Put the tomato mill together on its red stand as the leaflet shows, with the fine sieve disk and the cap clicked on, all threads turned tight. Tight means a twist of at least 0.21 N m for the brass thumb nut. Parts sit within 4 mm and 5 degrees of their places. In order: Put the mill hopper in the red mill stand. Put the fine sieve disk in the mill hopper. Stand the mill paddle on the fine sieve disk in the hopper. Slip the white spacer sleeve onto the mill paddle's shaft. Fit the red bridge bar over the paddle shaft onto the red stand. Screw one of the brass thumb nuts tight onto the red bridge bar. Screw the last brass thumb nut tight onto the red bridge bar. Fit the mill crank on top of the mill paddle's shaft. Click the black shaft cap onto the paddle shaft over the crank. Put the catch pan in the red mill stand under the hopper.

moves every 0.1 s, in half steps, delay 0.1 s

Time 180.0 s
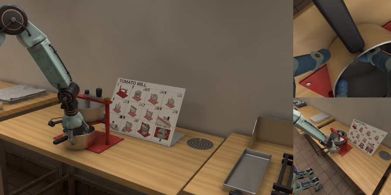C516 R414639562498595532506468595046t500473646i526515646m468518646e373507516

Ri498498500m505496501
Rm505496501
Rm505498500
Ri499499501
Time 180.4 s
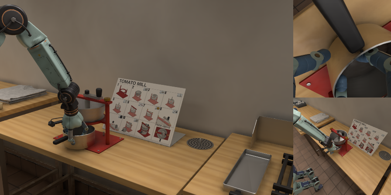C516 R414639562498595532506468595041t500473646i524514646m473514647e373507516

hold
R500498500
R500492500
R500484500i501500499
R499464498i501501499
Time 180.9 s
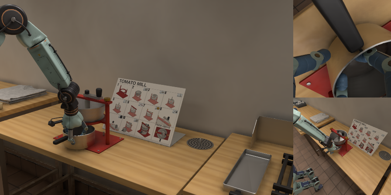C516 R414638562498595532506468595038t500473646i523513647m476514647e373506516

R491448494498506501500
R467456476496524500500
R440474455493542500500
R428488443492552498500
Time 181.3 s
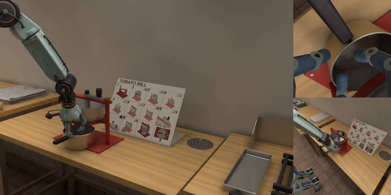C516 R411629560500595531513470594039t500473646i524514646m476514647e367499512

R429498445492552498500
R445516461495542499500
R467534480497528499500
R488540496
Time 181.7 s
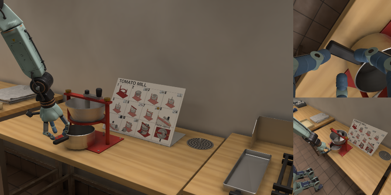C516 R397629549512596524545474585039t500473646i524514646m476514647e357491509

R499534503
R504518502500500500500
R500506500
hold
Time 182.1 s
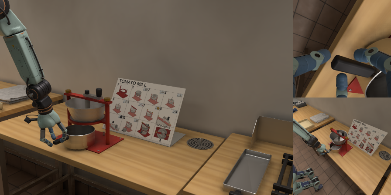C516 R396635549513597522550474583039t500473646i524514646m476514647e359495513

R500500500
hold
hold
R506502499
R511506495
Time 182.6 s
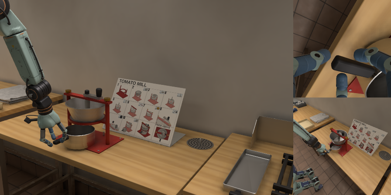C516 R396636549513597522550474583039t500473646i524514646m476514647e359495513

hold
hold
R500500500500498500500
hold
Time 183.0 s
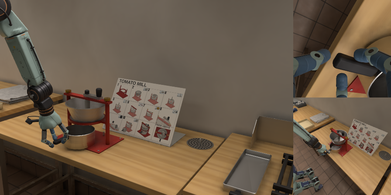C516 R397636548513597522550474582039t500473646i524514646m476514647e360495513

Rt500505500i496498500m505498500
hold
Rt500505500i496498500m505498500
Rt500505500i496498500m505497500
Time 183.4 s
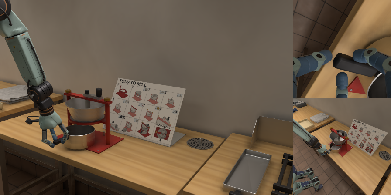C516 R397636548513597522550474583033t500476646i522513647m479512647e361495513

Rt500505500i496497500m504497500
Rt500505500i500500499m505497500
Rt500499500i501500500m505497500
Rt500501499i498499499m501500499
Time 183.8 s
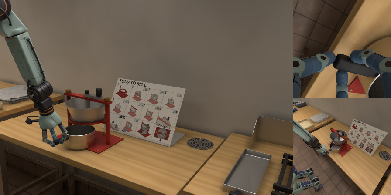C516 R397636548513597522550474583024t500481647i520511647m484509647e361495513

Rt500506497i490495496m507496496
Rt500512495i484492493m513493492
R502500503i485492493
R508498516m513493493
R515498533t500510496m514493493
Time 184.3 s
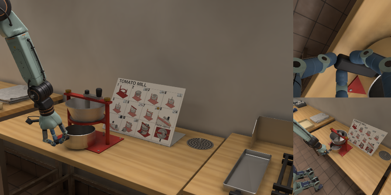C516 R397636549513597522550474583020t500483646i518510646m485508646e361496513

R522498543500502500500i485493493
R523498545
R521498541t500510495m515494492
R517498536i484492492
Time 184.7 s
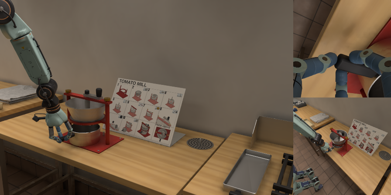C516 R402636557513597522550474583020t500484646i518510646m485507646e362498516

R515498528t500511495
R510498520i483492492m516494492
R506498510
Ri482492491m517493491
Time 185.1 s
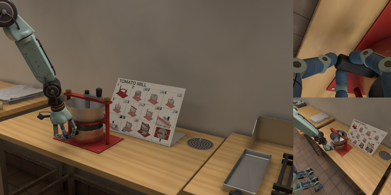C516 R404636563513597522550474583019t500484646i518510646m486507646e363500519

Rt500511495
hold
Rt500512494i481491490m518493490
R501500502500498500500
R502500503500496500500t500513494i480491490m519493490
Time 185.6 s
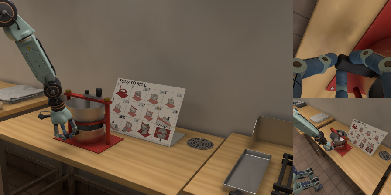C516 R405636563513597522550474583019t500484646i518510646m486507646e363501519

hold
R499498498
R498498497
R497500495
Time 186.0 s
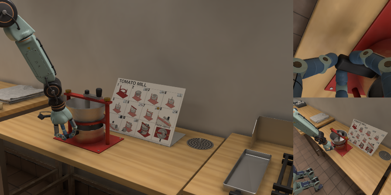C516 R405636563513597522549474583019t500485646i518510646m486508646e363501519

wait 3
Rt500509495i484493492m515495492
R500498500t500503499i494497498m505498498
Rt500499500i501500500m499500500
Rt500497500i503502500m498502500
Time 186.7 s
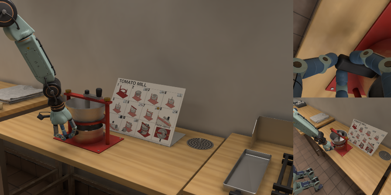C516 R404636562513597522549474583020t500484646i518510647m485508646e363500519

Rt500496500i504503500m496503500
Rt500481500i514509500m485510500
Rt500471500i523514500m475515500
Rt500464500i530517500m469518500
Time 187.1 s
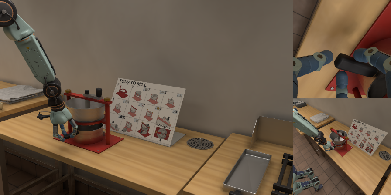C516 R404636562513597522549474583042t500472646i527516647m476514647e363500519

Rt500463500i533519500m467519500
Rt500464500i528516500m470517500
Rt500475499i520512498m477513499
Rt500488500i510506499
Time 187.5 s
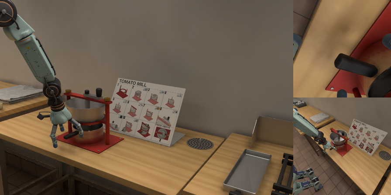C516 R404636562513597522549474583132t500425647i564537648m437536648e363500519

Rt500497499
Rm499501500
hold
hold
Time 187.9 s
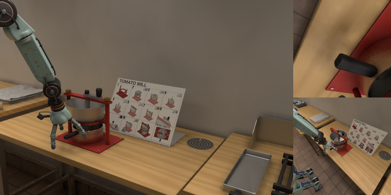C516 R404636562513597522549474583142t500418646i571541647m429541646e363500519

hold
Rt500500501
R499498498
R495490491
R493480481
R497466460
